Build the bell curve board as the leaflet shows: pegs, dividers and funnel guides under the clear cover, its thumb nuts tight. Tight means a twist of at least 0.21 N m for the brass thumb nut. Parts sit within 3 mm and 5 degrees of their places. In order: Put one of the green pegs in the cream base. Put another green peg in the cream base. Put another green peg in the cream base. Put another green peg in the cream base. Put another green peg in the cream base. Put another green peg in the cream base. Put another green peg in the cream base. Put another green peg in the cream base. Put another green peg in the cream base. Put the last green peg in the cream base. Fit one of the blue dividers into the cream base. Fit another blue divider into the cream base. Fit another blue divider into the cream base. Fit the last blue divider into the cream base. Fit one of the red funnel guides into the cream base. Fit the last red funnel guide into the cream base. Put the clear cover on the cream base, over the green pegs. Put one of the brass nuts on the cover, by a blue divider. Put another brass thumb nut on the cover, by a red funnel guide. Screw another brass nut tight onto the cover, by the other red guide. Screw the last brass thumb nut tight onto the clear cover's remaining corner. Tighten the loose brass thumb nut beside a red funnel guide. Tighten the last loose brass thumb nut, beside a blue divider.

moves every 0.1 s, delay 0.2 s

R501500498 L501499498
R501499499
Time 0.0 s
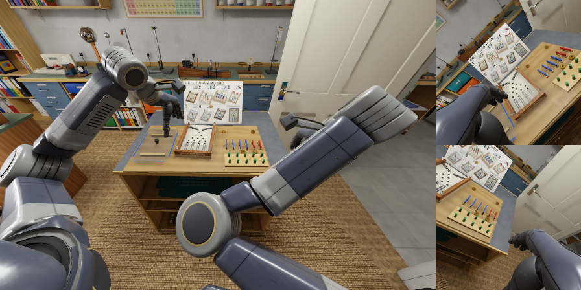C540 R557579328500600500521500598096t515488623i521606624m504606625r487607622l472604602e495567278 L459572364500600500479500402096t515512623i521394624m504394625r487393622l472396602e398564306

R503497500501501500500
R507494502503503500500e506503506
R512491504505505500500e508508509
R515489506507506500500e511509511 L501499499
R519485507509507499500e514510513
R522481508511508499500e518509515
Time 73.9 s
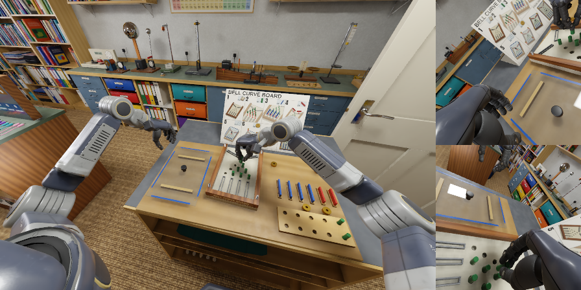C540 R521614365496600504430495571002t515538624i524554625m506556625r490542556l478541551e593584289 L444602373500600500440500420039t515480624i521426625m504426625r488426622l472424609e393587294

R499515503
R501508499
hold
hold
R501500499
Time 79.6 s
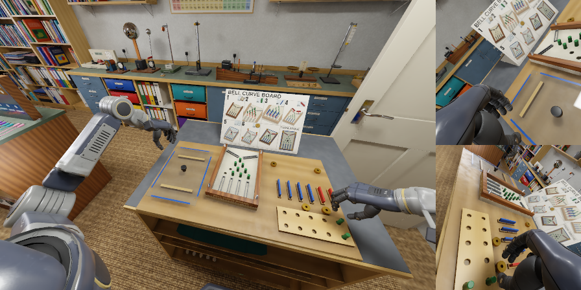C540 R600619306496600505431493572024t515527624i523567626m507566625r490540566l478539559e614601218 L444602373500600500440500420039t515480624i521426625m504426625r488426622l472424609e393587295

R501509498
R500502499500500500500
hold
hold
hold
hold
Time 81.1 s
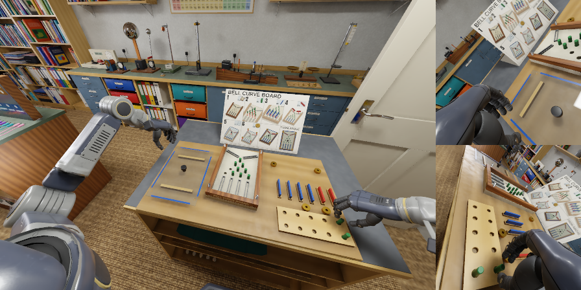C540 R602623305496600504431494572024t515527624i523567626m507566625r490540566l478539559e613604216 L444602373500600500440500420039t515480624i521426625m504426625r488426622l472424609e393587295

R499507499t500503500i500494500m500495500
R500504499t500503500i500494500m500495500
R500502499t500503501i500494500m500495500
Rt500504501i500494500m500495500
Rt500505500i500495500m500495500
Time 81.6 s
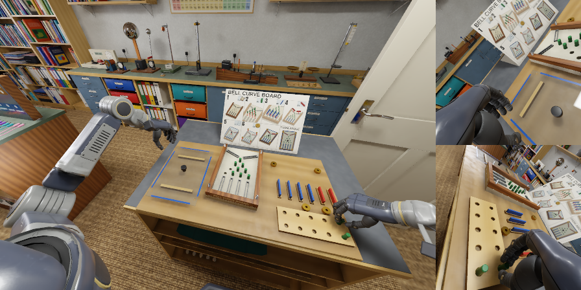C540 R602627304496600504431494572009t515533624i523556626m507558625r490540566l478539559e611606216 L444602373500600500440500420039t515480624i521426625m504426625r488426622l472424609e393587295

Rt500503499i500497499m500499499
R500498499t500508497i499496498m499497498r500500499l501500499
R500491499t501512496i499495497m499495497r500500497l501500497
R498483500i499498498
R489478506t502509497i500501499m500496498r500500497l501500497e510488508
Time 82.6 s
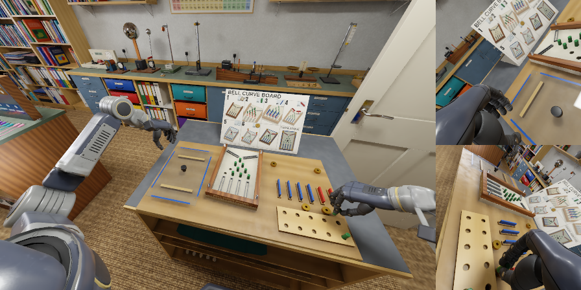C540 R591615311496600504431494572003t516537624i524553625m506556626r490540561l479540554e617598226 L444602373500600500440500420039t515480624i521426625m504426625r488426622l472424609e393587295

R455490528e502489541
R455492529m500494497r500501498l500501499e500487542
R455493529t500508498i499496499e497488543
R454495528t501509497l500501499e492489544
R454497528t501510497i499495499m500493497r499501499l500501499e488490544
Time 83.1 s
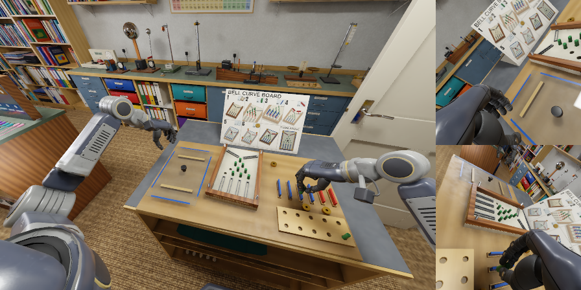C540 R567609327496600504430494572003t516536624i524552625m506556625r490541557l479540552e618592248 L444602373500600500440500420039t515480624i521426625m504426625r488426622l472424609e393587295

R454498529e485490544
R455499529t500509497r500501499e481491543
R455501529e477491541
R455503528e474492539
R455506528e471494536
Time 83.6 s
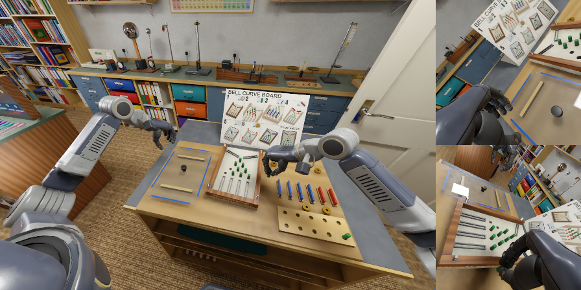C540 R542608343496600504430494572002t516536624i524552625m507556625r490542556l478541551e609586272 L444602373500600500440500420039t515480624i521426625m504426625r488426622l472424609e393586294

R457509528e468496533
R460513526e468498528
R467518521e473503520
R477521515e479506513
R489520508
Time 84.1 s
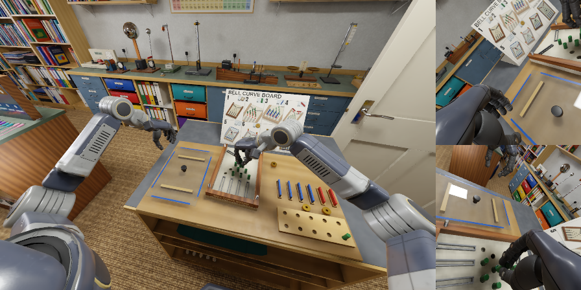C540 R518613358496600504430495572002t516536624i524552625m507555625r490542556l478541551e593584288 L444602373500600500440500420039t515480624i521426625m504426625r488426622l472424609e393587294

R497515503
R500508500
hold
hold
hold
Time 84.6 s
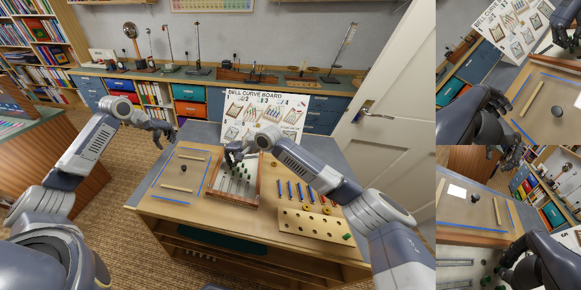C540 R513621362496600504431494572002t516536624i524552625m507555625r490542556l478541551e590587290 L444602373500600500440500420039t515480624i521426625m504426625r488426622l472424609e393587294

hold
R502500498
R503500498
hold
hold
hold
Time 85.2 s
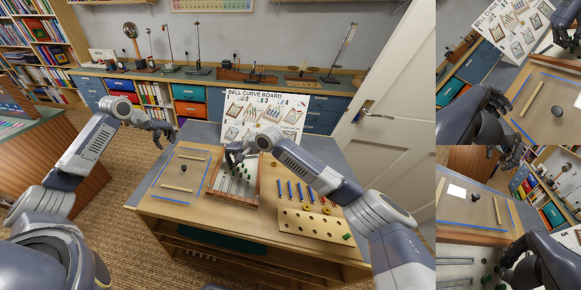C540 R513621362496600504431494572002t516536624i524552625m507555625r490542556l478541551e590587289 L444602373500600500440500420039t515480624i521426625m504426625r488426622l472424609e393587294

R500499498501500499500
R499500496501500497500
R498502497501501497500
R499503499
R500504500
R501504500
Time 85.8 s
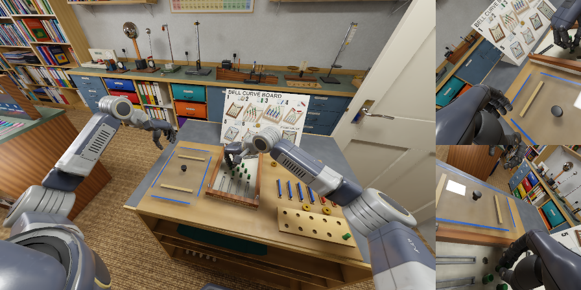C540 R513622362499600506431495572002t516536624i524552625m507555625r490542556l478541551e590586290 L444602373500600500440500420039t515480624i521426625m504426625r488426622l472424609e393587294

R501504499
R501504498
R502506498
R501505499
R501504499
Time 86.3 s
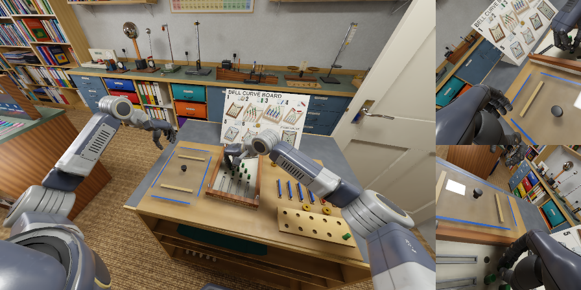C540 R513624362499600506431495572002t516536624i524552625m507556625r490542556l478541551e589588289 L444602373500600500440500420039t515480624i521426625m504426625r488426622l472424609e393587294

R501502498
Rt501509497m499492496r499501500
hold
hold
hold
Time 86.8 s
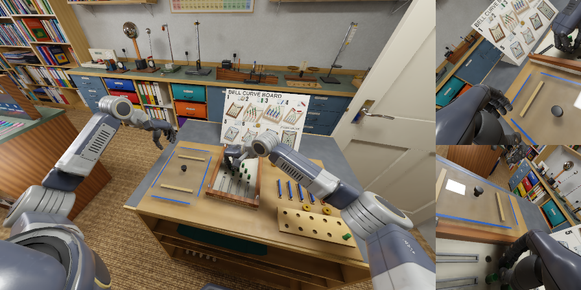C540 R513626362499600506431495572002t516536624i524552625m506555625r490543556l478541551e589589289 L444602373500600500440500420039t515480624i521426625m504426625r488426622l472424609e393587294

Rt500507498i499497499m500494497
Rt500502499i500499499m500498499
R501499499t500499500i500501500m500501500
Rt500498500i500502500m500502500
Rt500497500i500503500m500503500
Rt500496500i500504500m500504500
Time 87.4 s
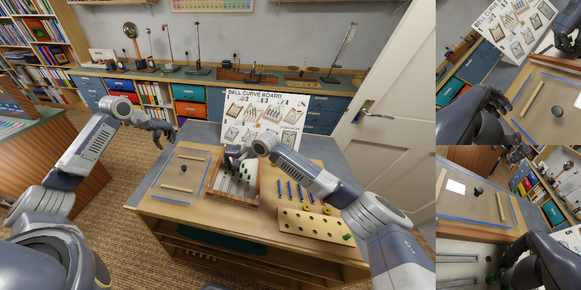C540 R513626362499600505431495572005t516535624i524553625m506557626r489543556l478541551e589589289 L444602373500600500440500420039t515480624i521426625m504426625r488426622l472424609e393587294

Rt500492500i501513500m500510499r500498503l500500503
Rt500495500i499512500m500508500r500499503l500499503
Ri499508500m500505500r500498506l501498506
Rl500499504
R501497498
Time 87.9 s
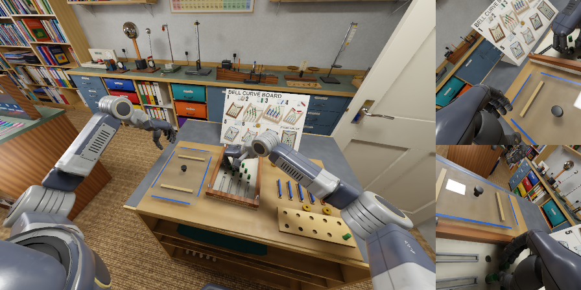C540 R513626362499600505431495572023t515528624i524566625m507567625r490542559l478541554e589588289 L444602373500600500440500420039t515480624i521426625m504426625r488426622l472424609e393587294

R501491498r500500502l500500502
R502484498r500500502
R508479493e508490499
R517476486r500500502l501500501e516490493
R527478478e524494485
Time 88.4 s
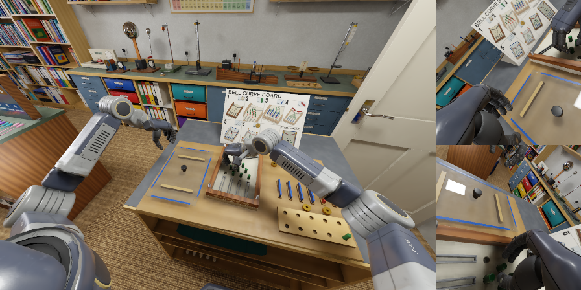C540 R513621361499600505431495572024t516528624i524567625m507567625r490541564l478540558e591586289 L444602373500600500440500420039t515480624i521426625m504426625r488426622l472424609e393587294

R535482471e529500477
R540486468499499501500e531504470
R541489467e529506467
R541492467e527507464
R541494466e525507461
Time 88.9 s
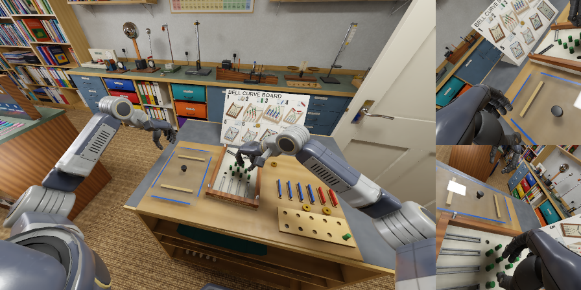C540 R530611348498600506431494572024t516528624i524567625m507567625r490541566l479540559e606586275 L444602373500600500440500420039t515480624i521426625m504426625r488426622l472424609e393587294

R541496466e522508459
R541497466e518509458
R541498467499500501500e515509456
R542499467e511509454
R542501466e507510454
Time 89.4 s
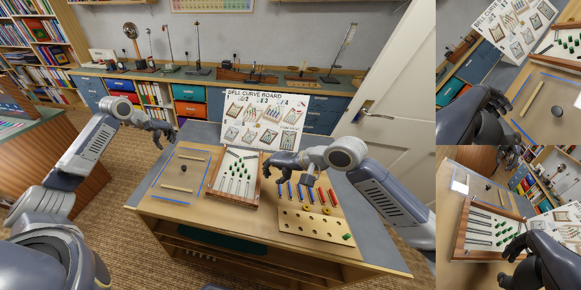C540 R552609330498600506431494572024t516528624i524567625m507567625r490541566l479540559e618591252 L444602373500600500440500420039t515480624i521426625m504426625r488426622l472424609e393587294

R541502466e503510455
R541504467e499510456
R541504467499499501500e496509458
R541506467e493509460
R540508467e491509463
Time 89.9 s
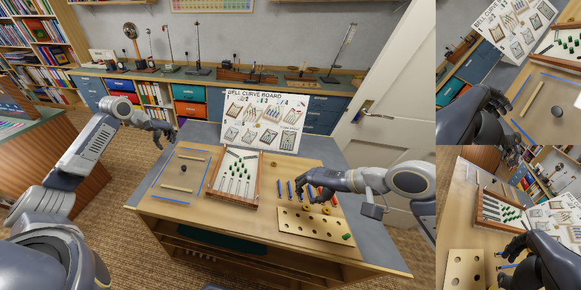C540 R574610313497600505431494572024t516528624i524567625m507567625r490541566l479540559e618597227 L444602373500600500440500420039t515480624i521426625m504426625r488426622l472424609e393587295

R539512468e489509467
R537515471e488509471
R529518476e488508478
R521519483499500500500
R511517490
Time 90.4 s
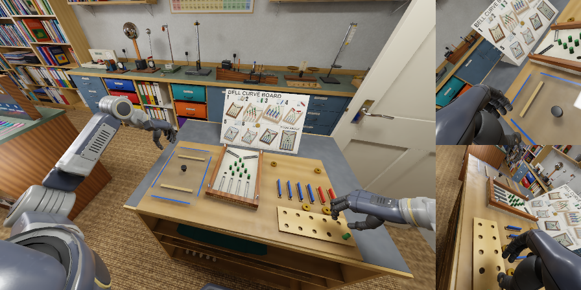C540 R595616297496600505431493572024t516528624i524567625m507567625r490541566l479540559e611602209 L444602373500600500440500420039t515480624i521426625m504426625r488426622l472424609e393587295

R503514496
R500508499
hold
hold
hold
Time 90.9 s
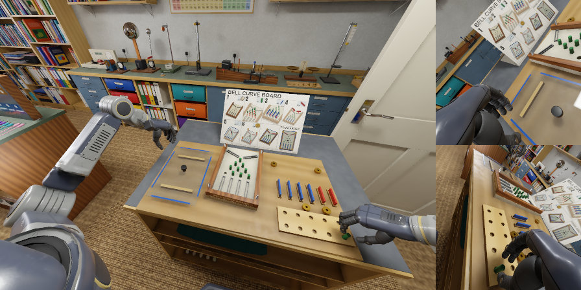C540 R599623293496600504430494572024t516528624i524567625m507567625r490541566l479540559e608605206 L444602373500600500440500420039t515480624i521426625m504426625r488426622l472424609e393587295

hold
hold
hold
R499499499
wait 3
R500504499t499504500i500495500m500495500
R501508499
R501509499i500495500m500495500
R500507499t500503500i500495500m500495500
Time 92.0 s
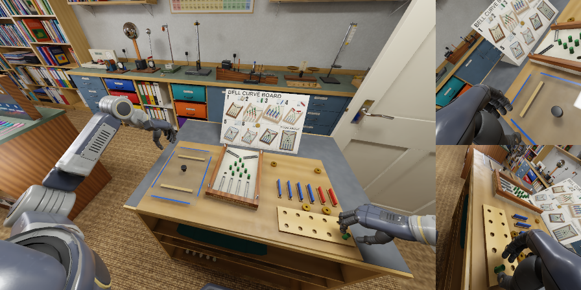C540 R599624293496600504430494572020t515529624i524564626m507564625r490541566l479540559e608606206 L444602373500600500440500420039t515480624i521426625m504426625r488426622l472424609e393587295

R500504499t500503500i500495500m500495500
Rt500503500i500494500m500495500
Rt500503500i500494500m500495500
R499500499t500503501i500494500m500495500
Rt500499500i500497499m500499499
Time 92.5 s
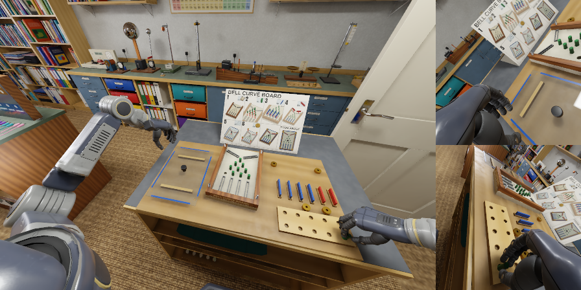C540 R600627293496600504431494572008t515534624i524556626m507557626r490541566l479540559e607607206 L444602373500600500440500420039t515480624i521426625m504426625r488426622l472424609e393587295

R500499499t501504498m500498498
R500492499t501510496i499497498m499497498r500500498l500500498
R498484500t502513496i498496498m499496498r500500497
R491478505t501511497i498495498l501500497
R483475511t501509497m500495498r500500497e514487512
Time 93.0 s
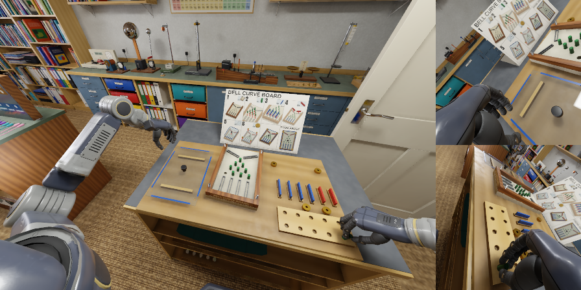C540 R599625293496600504430494572004t515536624i524554625m506555625r490541564l478540558e608606207 L444602373500600500440500420039t515480624i521426625m504426625r488426622l472424609e393587295

R472477518i499494498r500500497l501501498e515486519
R463480524l500501498e515489527
R458484527r500501497l500500498e514491534
R457487528l500500498e512490538
R457489528e509490540
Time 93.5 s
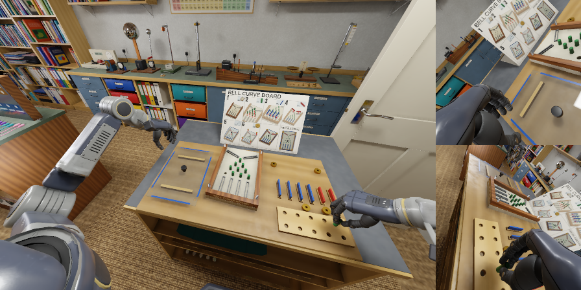C540 R586613303496600504430494572003t515536623i524554625m506555625r490541560l479540555e616600219 L444602373500600500440500420039t515480624i521426625m504426625r488426622l472424609e393587295

R457492528r500501497l500501498e506490543
R457493529e503490545
R457494529e499489547
R457496528e495489547
R457498528e491490547
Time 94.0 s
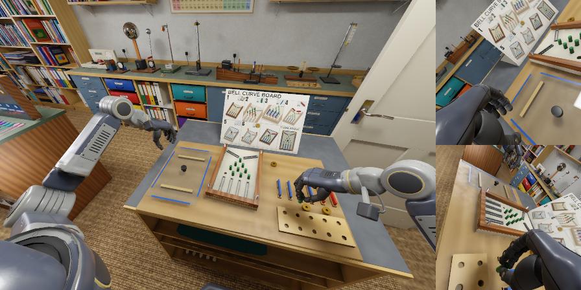C540 R562609319496600504430494572003t515536623i524553625m506554625r490542556l478541552e619593243 L444602373500600500440500420039t515480624i521426625m504426625r488426622l472424609e393587295

R457498529e487490547
R456499529e483490546
R457501528e479491544
R457503528e476493541
R458504529t500509498r500501499l500501499e473494538
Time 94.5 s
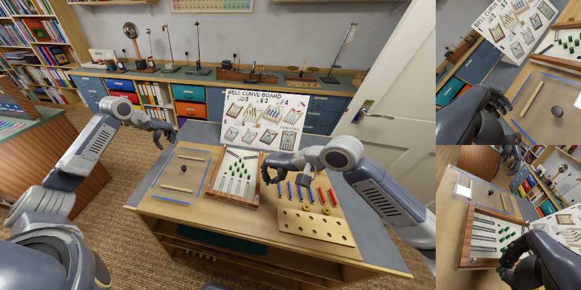C540 R538608335496600504430495571003t515536623i524553625m506554625r490542556l478541552e611587269 L444602373500600500440500420039t515480624i521426625m504426625r488426622l472424609e393587294

R458507528e470495535
R460510527e469497531
R463514526e469499526
R470518521
R479520515
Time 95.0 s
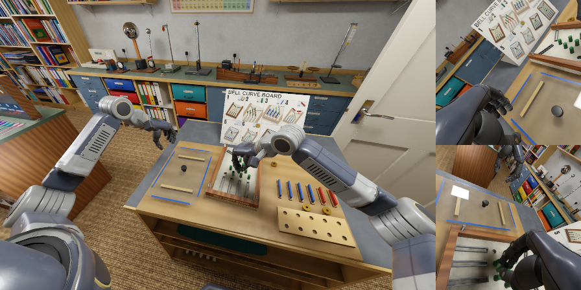C540 R515611350496600504430495571003t515536624i524553625m506555625r490543555l478542551e595584287 L444602373500600500440500420039t515480624i521426625m504426625r488426622l472424609e393587294

R490518507
R498514502
R501508500
hold
R501500499501500500500
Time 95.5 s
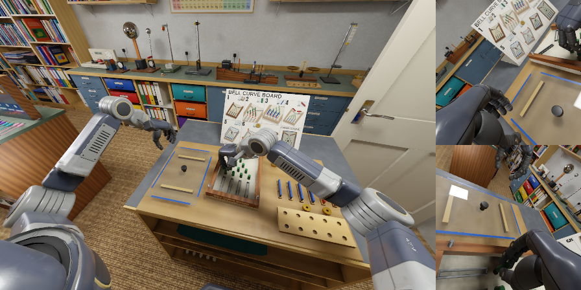C540 R507621356496600504430494572003t515536624i524553625m506555625r490543555l478542551e589587290 L444602373500600500440500420039t515480624i521426625m504426625r488426622l472424609e393587294

hold
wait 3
R501499498
R502499498
hold
hold
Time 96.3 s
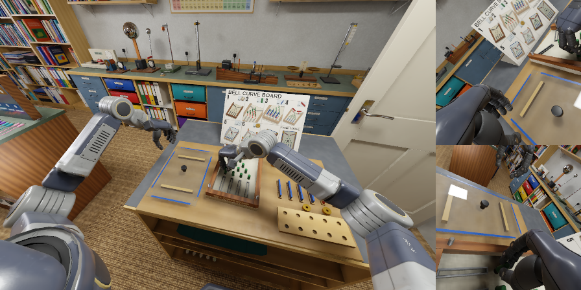C540 R507621356496600505430494572003t515536624i524553625m506555625r490543555l478542551e589588290 L444602373500600500440500420039t515480624i521426625m504426625r488426622l472424609e393587294

hold
R500500499499500499500
R500501498497500498500
R500502498497500498500
R500503500
R501504501
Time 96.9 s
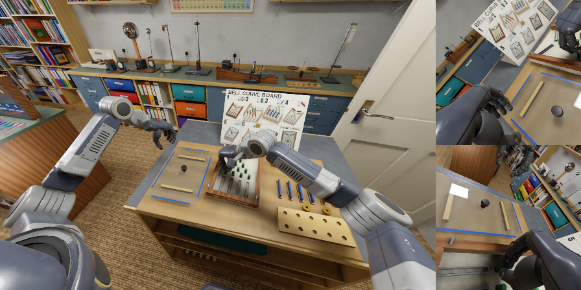C540 R507621356498600502430497572003t515536624i524553625m506555625r490543555l478542551e588587291 L444602373500600500440500420039t515480624i521426625m504426625r488426622l472424609e393587294

R501504500
R501504498
R501505498
R501505499
R501505499t499509497
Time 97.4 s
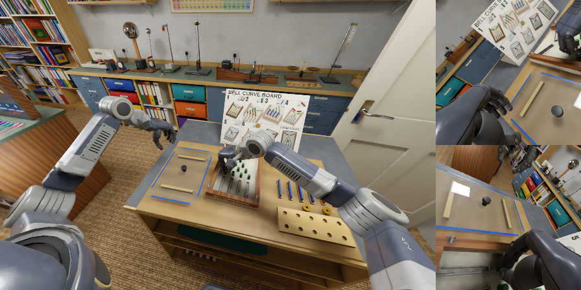C540 R507624356498600501430498572003t515536624i524553625m506555625r490543555l478542551e588588290 L444602373500600500440500420039t515480624i521426625m504426625r488426622l472424609e393587294

R501503498
R501501498
hold
hold
Rt500505498i499497499m500497499
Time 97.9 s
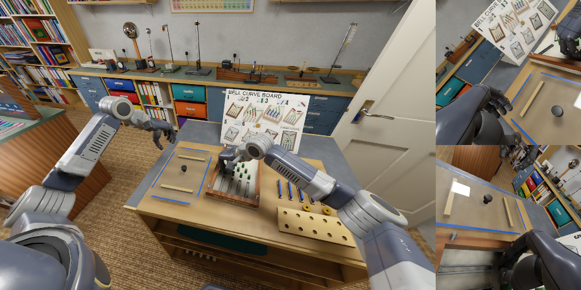C540 R507626356498600501430498572003t514537624i524553625m506555625r490543555l478542551e588589290 L444602373500600500440500420039t515480624i521426625m504426625r488426622l472424609e393587294

R501499499t500501500i500499500m500499500
Rt500499500i500501500m500501500
Rt500497500i500503500m500503500
Rt500496500i500504500m500504500
Rt500493500i501510500m500508500r500499502l500499501
